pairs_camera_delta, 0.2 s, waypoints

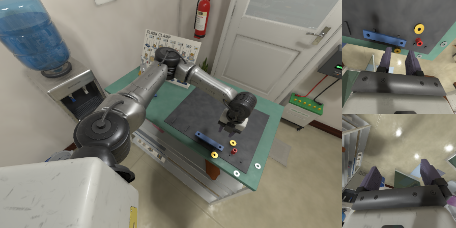R 357 521 75, 0 61 79, 12 79 -60, 94. L 250 74 618, -1 61 80, 84 44 -33, 36. Base. Head 83 53. Camera 675, 0 -61 -80

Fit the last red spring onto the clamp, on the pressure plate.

R: position x=+0 y=+0 z=+0 rotation rx=+0.1 ry=+0.0 rz=+0.0 | L: position x=+36 y=+38 z=+1 rotation rx=+0.0 ry=+1.9 rz=+1.7 | base forward=+0 left=+0 turn_left=+0.0 | head pan=-0.1 tilt=+0.0
